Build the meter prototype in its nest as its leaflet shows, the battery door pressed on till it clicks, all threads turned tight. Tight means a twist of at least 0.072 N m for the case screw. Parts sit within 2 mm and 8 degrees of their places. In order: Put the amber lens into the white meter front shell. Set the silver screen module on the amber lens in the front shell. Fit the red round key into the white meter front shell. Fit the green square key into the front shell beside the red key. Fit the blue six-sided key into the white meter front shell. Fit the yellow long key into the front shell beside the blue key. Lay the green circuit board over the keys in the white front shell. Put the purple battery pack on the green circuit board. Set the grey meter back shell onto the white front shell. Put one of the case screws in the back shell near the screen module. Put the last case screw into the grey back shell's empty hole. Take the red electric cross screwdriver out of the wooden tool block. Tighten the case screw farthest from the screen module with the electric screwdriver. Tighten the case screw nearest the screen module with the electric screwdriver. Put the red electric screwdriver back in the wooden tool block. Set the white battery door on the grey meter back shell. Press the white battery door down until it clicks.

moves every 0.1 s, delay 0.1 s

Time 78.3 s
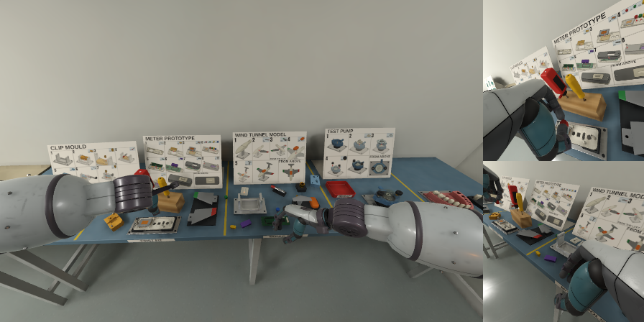C538 R537651334462591483460500592035t521531653i530586654m506586654e664570263 L414633347495600506566507425002t524458633i527428635m509445581e337559266

R445500510 L476539508500482501500e507512512
R453501509 L477547507500484501500e508517512
R464500507 L480548506500486501500e508519511
R480500503 L487543504500490501500e507517509
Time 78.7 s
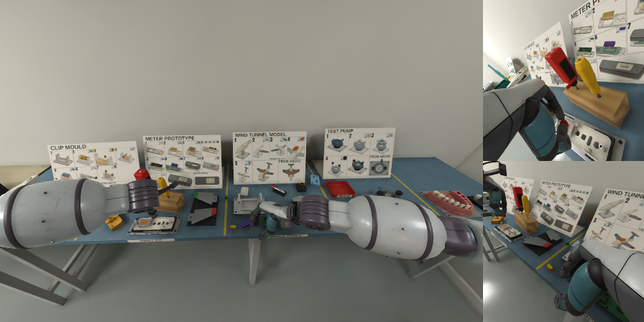C538 R513651338462591482460501592035t521531653i530586654m506586654e651585283 L403650350493600503584507446002t524458633i527428635m509445581e341566271

L494531502501494500500e506513507
L498518500
R501501499
hold
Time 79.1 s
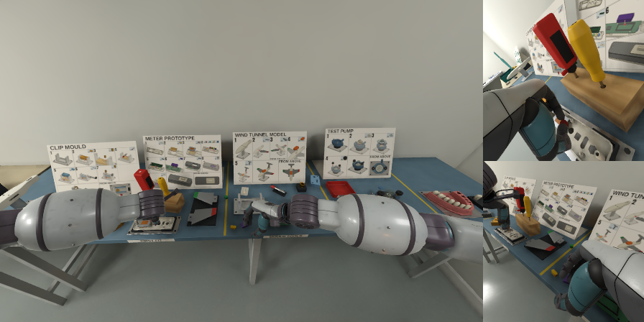C538 R510651338462591483460500592035t521531653i530586654m506586654e649586284 L400662351493600503588507453002t524458633i527428635m509445581e342569272

hold
hold
hold
L501504500
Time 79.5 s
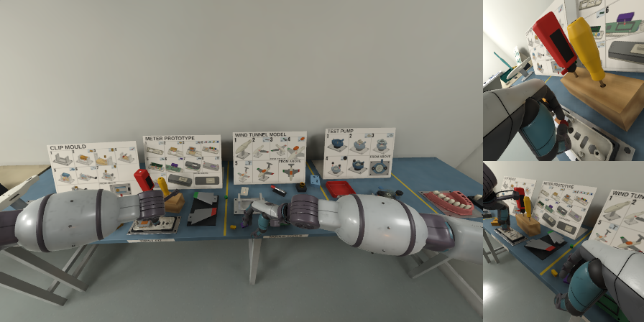C538 R510651339462591483460500592035t521531653i530586654m506586654e649586284 L400662351493600503588507453002t524458633i527428635m509445581e342569272

L501509500
L500513500
L500511500
L500509500
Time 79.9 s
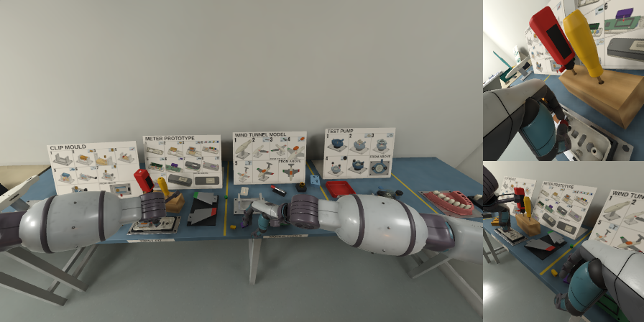C538 R510651339461591483460500592035t521531653i530586654m506586654e649586284 L400665351493600503588508453002t524458633i527428635m509445581e343571273

L500506500
hold
Lt501496498i500502499
hold
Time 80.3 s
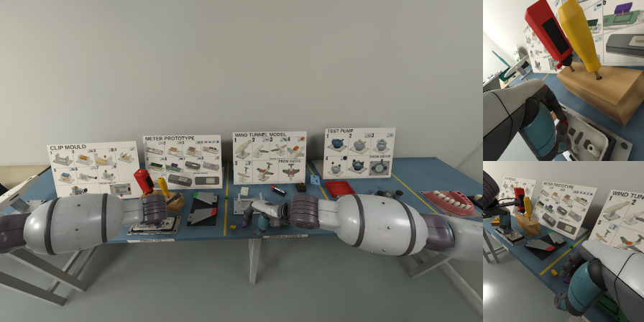C538 R510651339461591483460500592035t521531653i530586654m506586654e649586284 L401667351493600503588508453002t524458633i527428635m509445581e343572274

hold
L499501500
Lt500498499i500502500m500500501
Lt500497499
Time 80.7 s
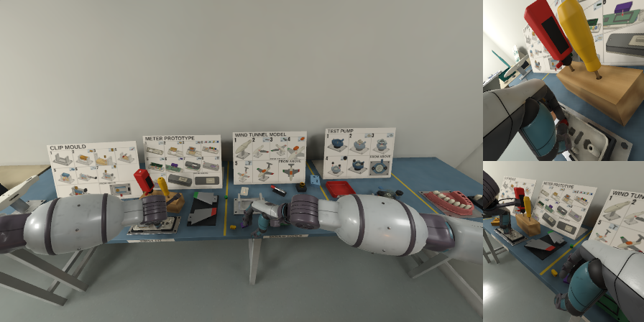C538 R510651339461591483460500592035t521531653i530586654m506586654e649586284 L401667351493600503588507453002t525458633i527428635m509445581e343572273

Lt500498499m500501502
Lm500501503
hold
Li500501499
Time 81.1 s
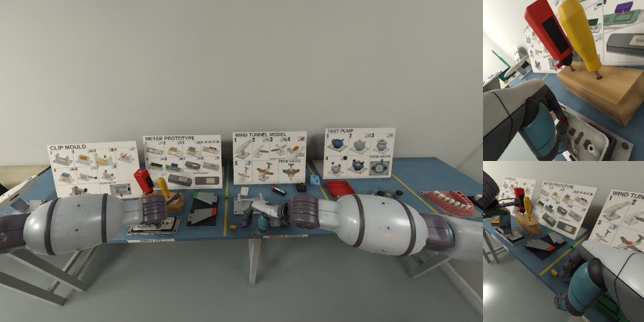C538 R510651339461591483460500592035t521531653i530586654m506586654e649586284 L400667351493600503588508453001t524458633i527428636m509446584e343572273

Lt500499500i500501500m500500499
Lt500501500i500499500
hold
Lt500502500i500498500m500500499
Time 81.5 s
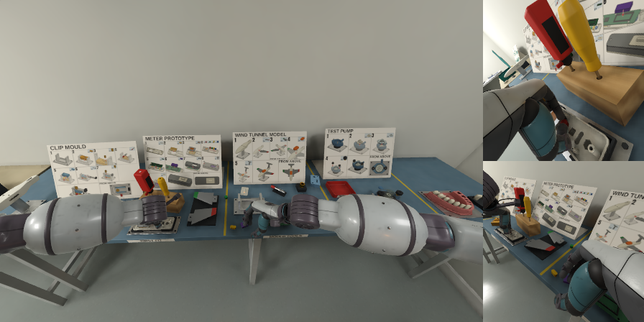C538 R510651339461591483460500592035t521531653i530586654m506586654e649586284 L400667351493600503588508453002t524459633i527428635m509446583e343572273

Lt500502500
Lt500502500i499497500
Lt500501500
L500498500t500499500
L501485500500501500500t500503500i499494500m500500501
L504471501500502500500i499494500m500500505e496487497
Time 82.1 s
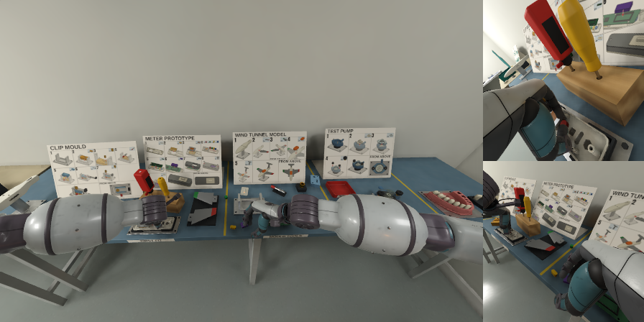C538 R510651339461591483460500592035t521531653i530586654m506586654e649586284 L400667351493600503588508453005t524460633i526424635m509446583e343571273

L517467504502506499500m500500507e498486501
L532473506503511497500i500499500m500500507e502491506
L544484508504516496500m500500505e505499510
L549490510505518496500e507502513
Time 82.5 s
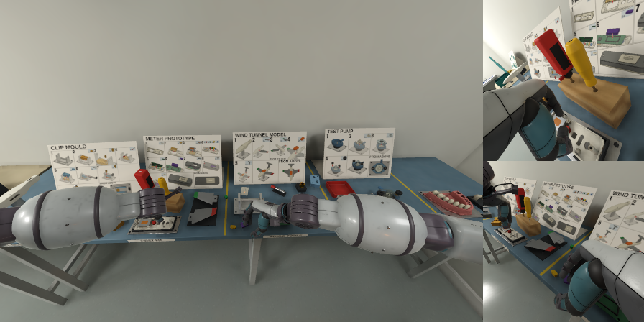C538 R510652339461591483460500592035t521531653i530586654m506586654e649586285 L409655353496600506582507443011t524463633i526419635m509446590e343567275

L551494510505518495500m500500502e509504514
L551494511505518495500e509504514
L550496512505518495500e510505515
L549498514505519494500e510505515
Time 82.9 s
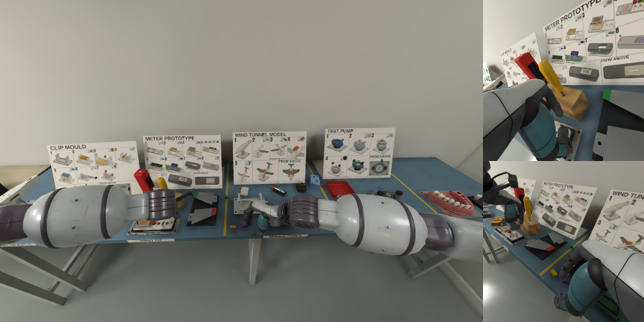C538 R510651339461591483460500592035t521531653i530586654m506586654e649586284 L430652358504599513565507425011t524464633i526419635m509446593e347569281

L549501519504519494500e511505516
L547502524504519494500e513505516
L544505528504518493500e513505516
L539508530503518492500e512505515
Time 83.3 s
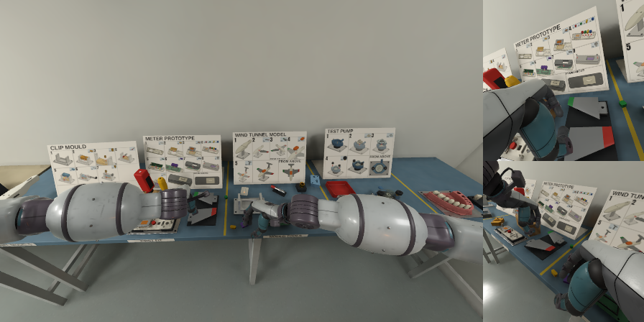C538 R510651339461591483460500592035t521531653i530586654m506586654e649586284 L450652367515597516544508411011t524464633i526419635m509446593e353571289

L534510532502518492500e511505513
L530509535502519492500e511504512
L527510536502519492500e512503513
L524514534502518493500e513504514
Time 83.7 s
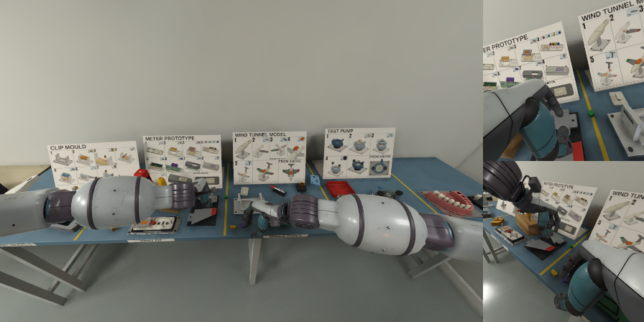C538 R510651339462591483460500592035t521531653i530586654m506586654e649586284 L465656380529595513520507402011t524464633i526419635m509446593e358572295

L519516527502513494500e512506512
L512517518502508496500e510507508
L505513508501504497500e505507504
L500505503e501504500
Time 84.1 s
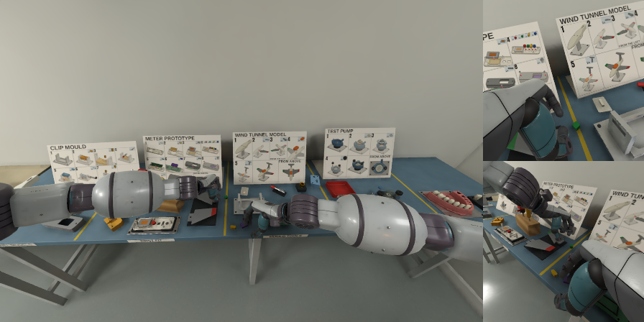C538 R510652339462591483460500592035t521531653i530586654m506586654e649586284 L473662389536593509504508400011t524464633i526419635m509446593e362574299

hold
hold
L500487500500499501500
L501475499500496502500
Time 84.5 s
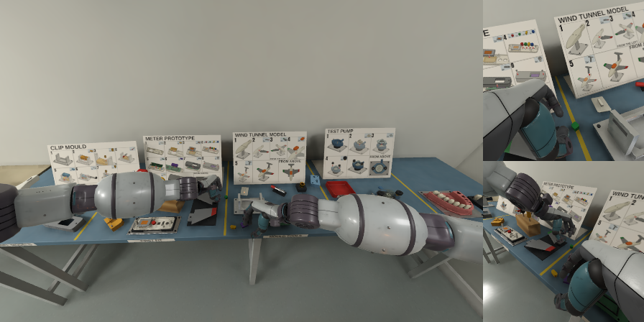C538 R510651339462591483460500592035t521531653i530586654m506586654e649586284 L473662389538592509504508400011t524464633i526419635m509446593e362574299

L504475498499491505500
L505491496498486508500e514498515
L507504495498484510500e521504520
L506510496498484510500e525508521
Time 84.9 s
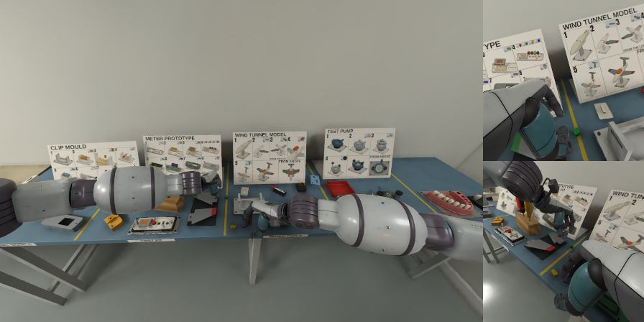C538 R510651339462591483460500592035t521531653i530586654m506586654e649586285 L474655388529595512517508402011t524464633i526419635m509446593e366572304

L506517496498486509500e525512519
L504520497498489507500e522513515
L502515498499494504500e514509509
hold
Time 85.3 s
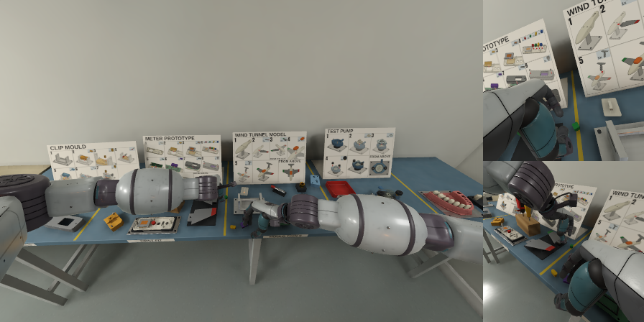C538 R510652339462591483460500592035t521531653i530586654m506586654e649586284 L475661387517598514533507406011t524464633i526419635m509446593e374577309

L500501499500499501500
hold
hold
L505506506500498500500
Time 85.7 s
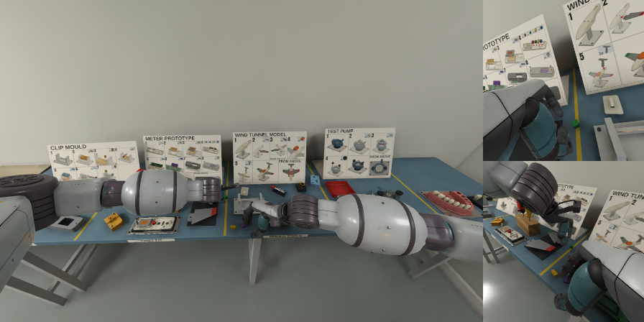C538 R510651339462591483460500592035t521531653i530586654m506586654e649586284 L475662387515598514534508406011t524464633i526419635m509446593e375577310

L510511512500496500500
L512516512500496500500
L509516509
L504515504e509507504
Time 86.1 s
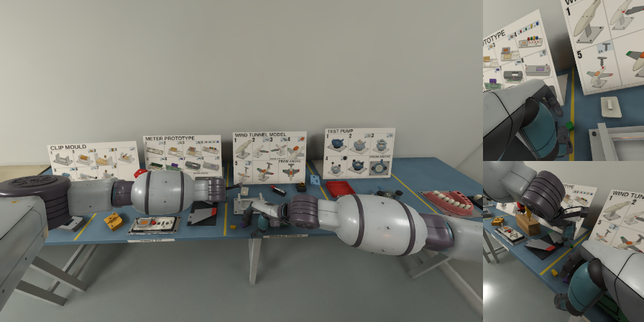C538 R510651339462591483460500592035t521531653i530586654m506586654e649586284 L478666390515598514538508408011t524464633i526419635m509446593e379580312

L501513501500499500500
L499507500
hold
hold
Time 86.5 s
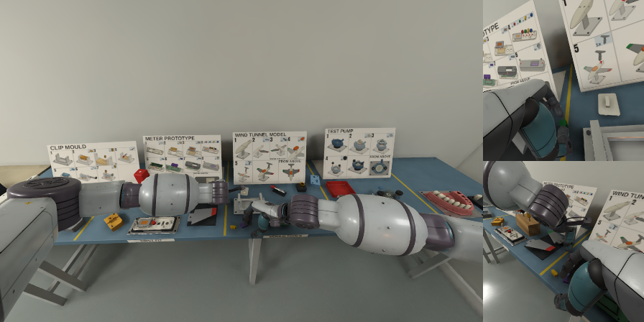C538 R510651339462591483460500592035t521531653i530586654m506586654e649586284 L479671391515598514539508408011t524464633i526419635m509446593e382583313

Lt500499500i500502500
Lt500496500i501505500
hold
Li501505500
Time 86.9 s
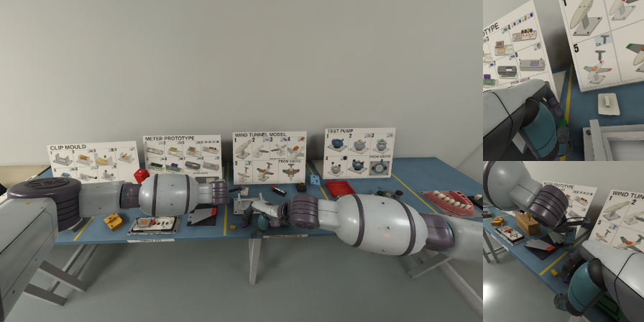C538 R510651339461591483460500592035t521531653i530586654m506586654e649586284 L479671391515598515539508408006t524461633i527423635m509446593e382583313

Lt500498500i500505500
Lt500498500i500505500
Lt500497500i501505500
Lt500501500i500501500
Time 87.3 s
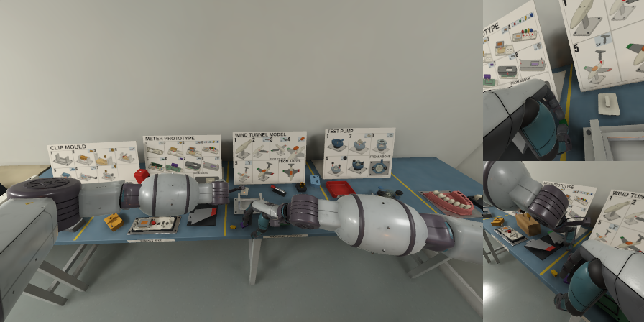C538 R510651339461591483460500592035t521531653i530586654m506586654e649586284 L479671391515598515539508408002t524459633i527428636m509446593e382583313

Lt500499499i500502499m500500498
Lt500498498i500502498m500501496
Lt501495498i501504498
Lm500500496
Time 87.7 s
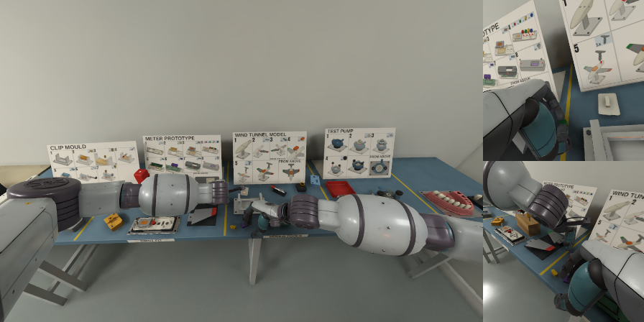C538 R510651339461591483460500592035t521531653i530586654m506586654e649586284 L479671391515598515539508408001t524459633i527429635m509447589e382583313

Lm500500496
Lt500496499m500500496
Lm500500496
L500498500
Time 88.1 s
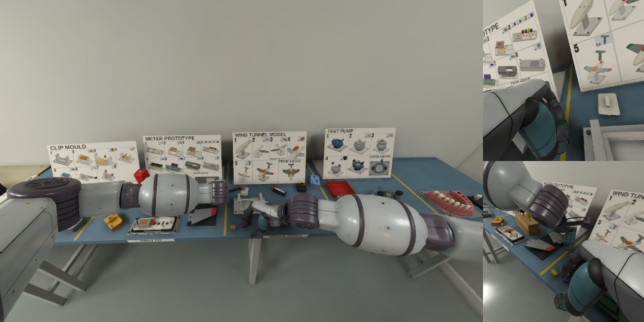C538 R510651339461591483460500592035t521531653i530586654m506586654e649586284 L479671391515598515539508408001t524459633i527429635m509446584e382583313

L499484500m500499497
L496470498e490484499
L484465489e478479491
L471472478e467480480
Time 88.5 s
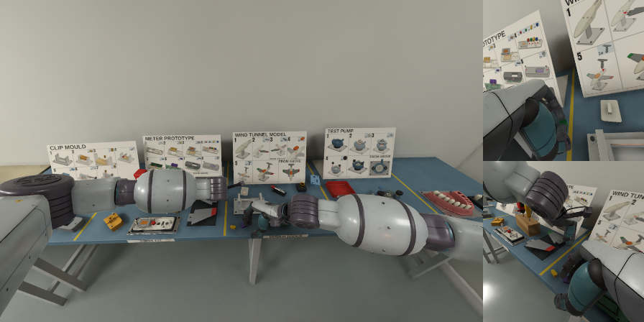C538 R510651339461591483460500592035t521531653i530586654m506586654e649586284 L477661389515598515539508408002t524459633i527429636m509445582e377578312

L459481471e459484470
L454487468e457486465
L453492466e457487461
L453491467e458487458
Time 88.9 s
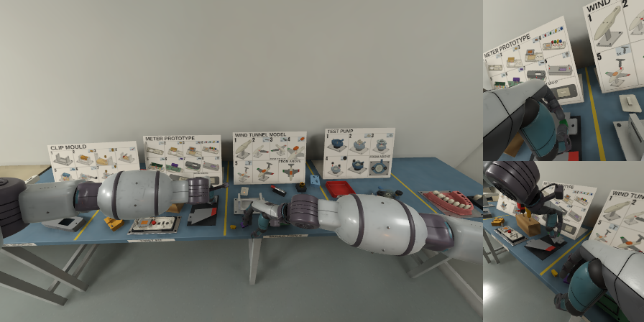C538 R510652339461591483460500592035t521531653i530586654m506586654e649586284 L459655377515598515539508408002t524459633i527429636m509445582e361572298

L453489468e460485454
L453492466499501500500e462486451
L452494468500503500500e463484447
L449499470500505500500e465484442
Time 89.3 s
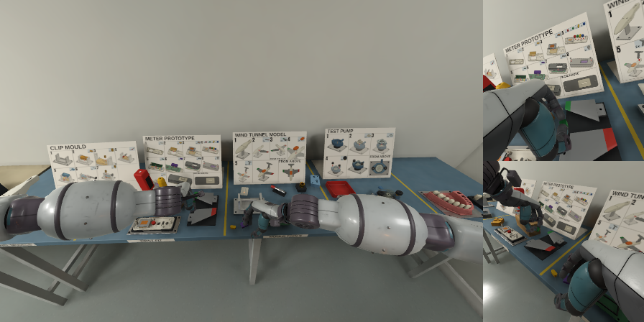C538 R510651339461591483460500592035t521531653i530586654m506586654e649586284 L440651363515598515538508408002t524459633i527429636m509445582e345566278

L447504476499507500500e469484440
L446507481499509500500e474485440
L445513485499510500500e478486443
L446516488500510500500e483488450
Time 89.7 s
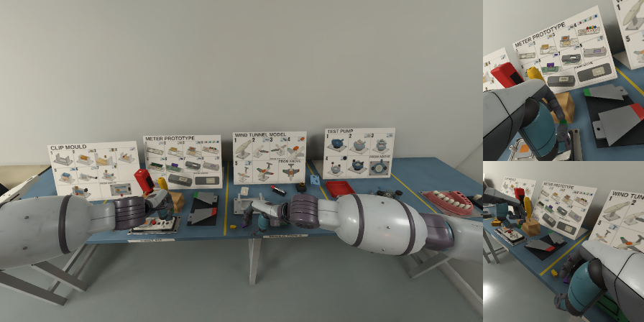C538 R510651339461591483460500592035t521531653i530586654m506586654e649586284 L421653356516598513528508404002t524459633i527429636m509445582e336561260

L459519493500508499500
L475521496500505499500
L490515499
L497507500500501500500
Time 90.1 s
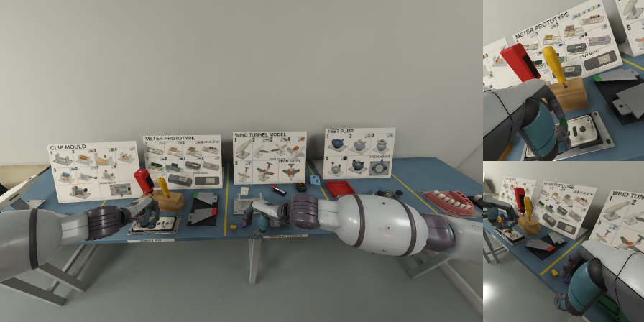C538 R510651339462591483460500592035t521531653i530586654m506586654e649586284 L407661352518598511519508402002t524459633i527429636m509445582e331558245

hold
hold
hold
hold
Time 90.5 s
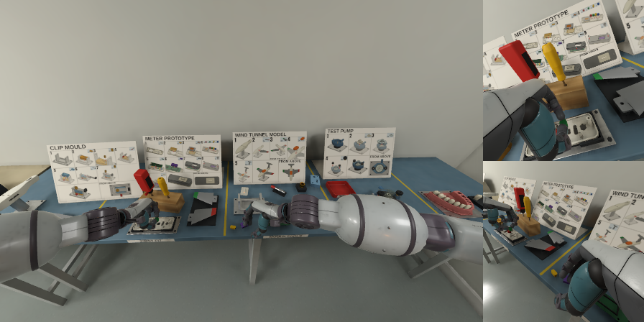C538 R510651339461591483460500592035t521531653i530586654m506586654e649586284 L406661352518598511518508402002t524459633i527429636m509445582e331558245

R500500500 L500506500t502496499m500499499
L500512500500501500500
L500514500
L500511500500501500500
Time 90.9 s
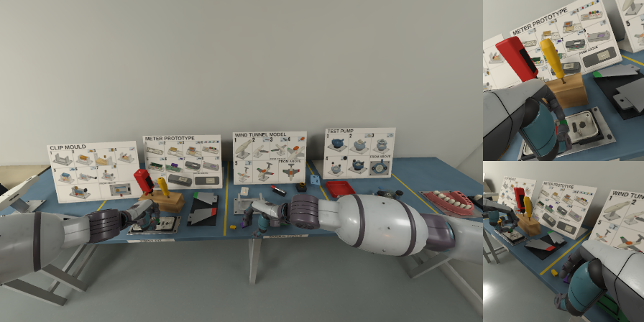C538 R510651338461591483460500592035t521531653i530586654m506586654e649586284 L406665352518598511517508402002t525459634i527429636m509445581e331560246

L499508500
L499507500
hold
L501503500
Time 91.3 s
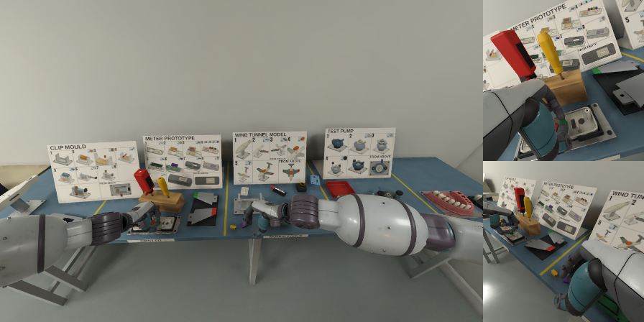C538 R510651339461591483460500592035t521531653i530586654m506586654e649586284 L406668352518598511517508402002t525459634i527429635m509445581e332561247

hold
hold
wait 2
Lt500497499i500502499
Lt500499500i500501500
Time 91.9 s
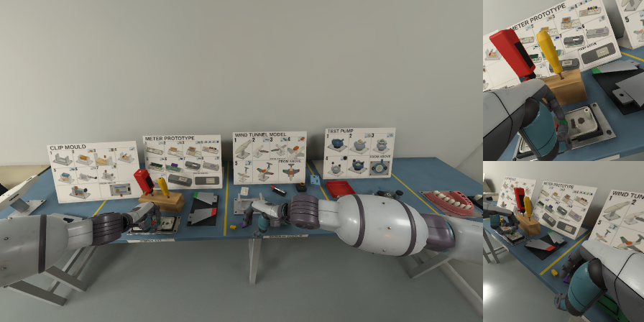C538 R510651339461591483460500592035t521531653i530586654m506586654e649586284 L406668352518598511517508402002t525459633i527429636m509445581e332561247

Lt500501500i500499500
hold
Lt500502500i500499500
Lt500502500i500498500
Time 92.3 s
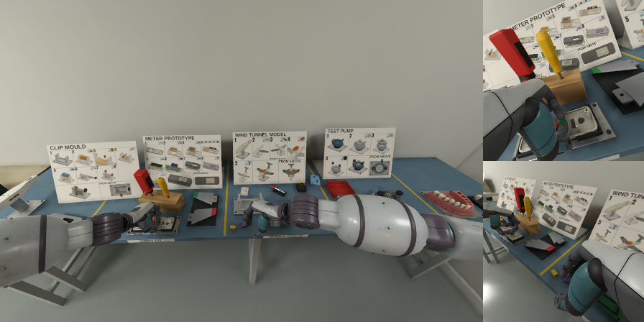C538 R510651338461591483460500592035t521531653i530586654m506586654e649586284 L406668352518598511517508402003t525459633i527428636m509445581e332561247

Lt500503500i500496500m500500501
Lt499501500i499495500m500501506
Lt499500500m500500507
Lm500500507
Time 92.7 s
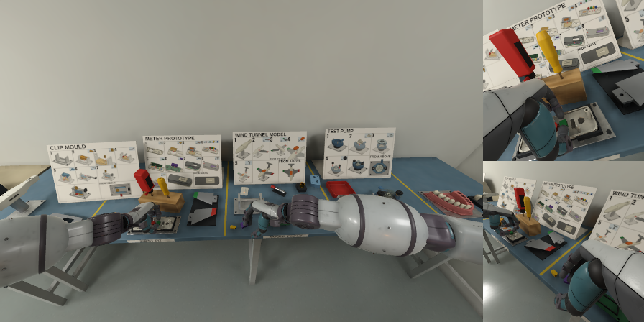C538 R510651339461591483460500592035t521531653i530586654m506586654e649586284 L406668352518598511517508402007t525462633i527423636m509445584e332561247

R500496502500499500500 L500495500m499500506
R500484507500496500500 L501482500m499501505
R500474513500491500500e500476512 L506471498500498500500
R500473520500487500500e497471518 L520471494501494498500
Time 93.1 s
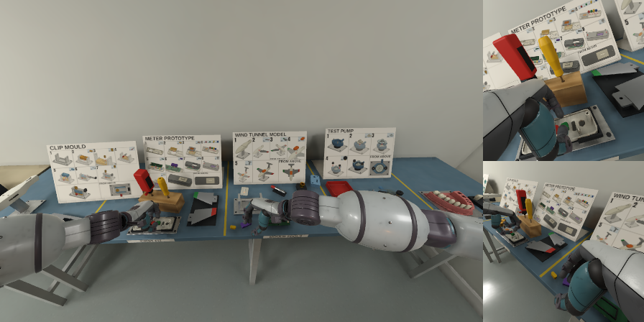C538 R510646341463591481455500589035t521531653i530586654m506586654e649582287 L407662352518598511518508402007t524461633i526422636m508446592e331559245

R500480526500484500500 L536480490501489496500
R499491528500482500500 L548493487501486496500
R499496528500483500500 L553499487502485496500e512518536
R500499523500486500500 L554503487502486496500e517522543
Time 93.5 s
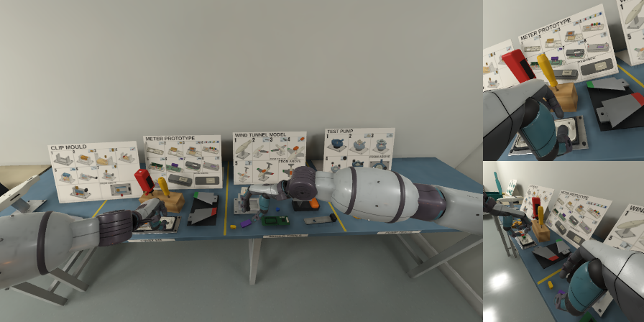C538 R509640351468591473435500576035t521531653i530586654m506586654e646574296 L424657348521596517536509407007t524461633i526422636m508446592e334563253

R500499516500490500500 L555504488502488496500e521525547
R500500507 L556506489501490497500e526530550
L556505491501492498500e531532550
L556506493501494498500e535532549
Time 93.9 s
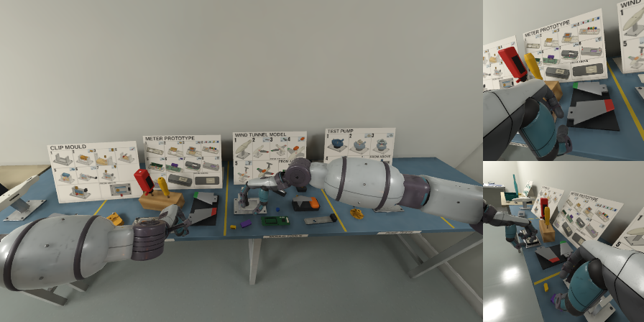C538 R509640355471591470428500570035t521531653i530586654m506586654e643573299 L446658343523595522550508414007t524461633i526422636m508446592e344575273

L555508495501496499500e539532548
L555509496500496499500e542533546
L555508496500496499500e546533542
L555508495501497499500e549532539
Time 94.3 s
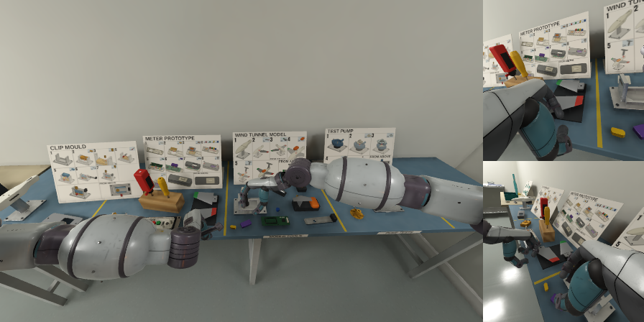C538 R510640355471591470428500570035t521531653i530586654m506586654e643573298 L466661341523594524555508417007t524461633i526422636m508446592e356584287

L555507495501497500500e551532535
L555509495500497499500e554532532
L556507496501497499500e555530528
L555508495501497499500e557529524
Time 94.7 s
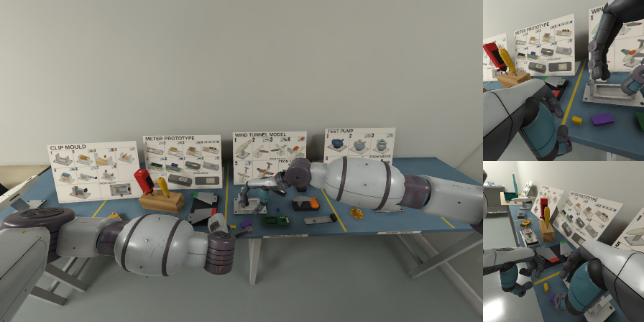C538 R510640355471591470428500570035t521531653i530586654m506586654e643573299 L491665339523594526559508420007t524461633i526422636m508446592e382601304

L555507495501496499500e558528520
L554507495501496499500e558526516
R500500500 L554508496501497499500e559524513
L555507498501497499500e558521511
